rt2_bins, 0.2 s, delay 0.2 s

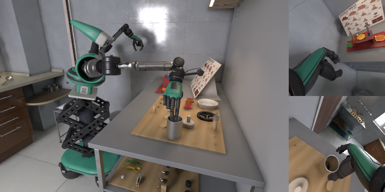R 469 -708 128, 0 -1 -100, -50 -87 0, 87, tips 15 -4 124, 24 98 125, 6 98 125, -10 40 67, -22 39 60. L 468 240 329, 6 0 -100, -100 0 -6, 28, tips 16 -25 124, 24 -68 126, 6 -68 125, -10 -40 66, -22 -39 59. Base. Camera 197 -1314 447, 19 92 -35, 98 -21 0

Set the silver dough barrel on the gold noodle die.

0 127 128 117 128 127 129 23 128 128 128 128 128 128 128 128 128 128 128 128 128 128 128 128 128 128 128 128 128 180 128 128 128 128 128 128 128 128 128 128 128 128 128 128 128 128 128 128
